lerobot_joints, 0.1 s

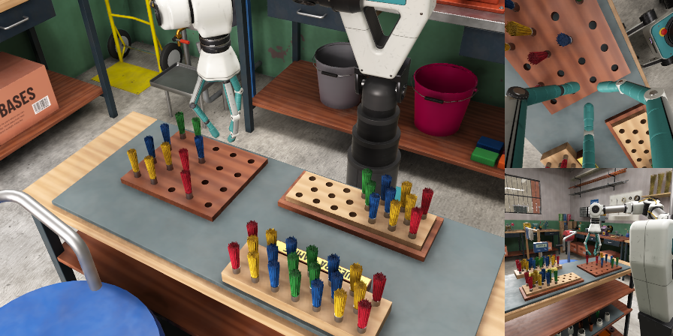R joints 129 48 -119 100 -69 84 109, 517 -196 992, 0 1 -100, -43 90 1, 29, tips 0 -22 200, 18 10 200, -18 10 199. Torso joints 280. Base. Camera 1303 336 1659, -66 -40 -63, -47 88 -6
{"j1.pos": 129.2, "j2.pos": 48.5, "j3.pos": -118.6, "j4.pos": 99.8, "j5.pos": -68.7, "j6.pos": 84.0, "j7.pos": 109.0, "grip.pos": 17, "thumb_x.pos": 0.0, "thumb_y.pos": -21.7, "thumb_z.pos": 199.7, "index_x.pos": 18.1, "index_y.pos": 10.2, "index_z.pos": 199.7, "middle_x.pos": -18.1, "middle_y.pos": 10.3, "middle_z.pos": 199.4, "t1.pos": 279.9, "forward.pos": 0.0, "left.pos": 0.0, "turn_left.pos": 0.0}

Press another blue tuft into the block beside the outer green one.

{"j1.pos": 131.1, "j2.pos": 56.4, "j3.pos": -121.0, "j4.pos": 100.0, "j5.pos": -71.5, "j6.pos": 86.4, "j7.pos": 102.1, "grip.pos": 17, "thumb_x.pos": 0.0, "thumb_y.pos": -21.6, "thumb_z.pos": 199.7, "index_x.pos": 17.9, "index_y.pos": 9.9, "index_z.pos": 199.6, "middle_x.pos": -18.5, "middle_y.pos": 10.4, "middle_z.pos": 199.5, "t1.pos": 280.3, "forward.pos": 0.0, "left.pos": 0.0, "turn_left.pos": 0.0}
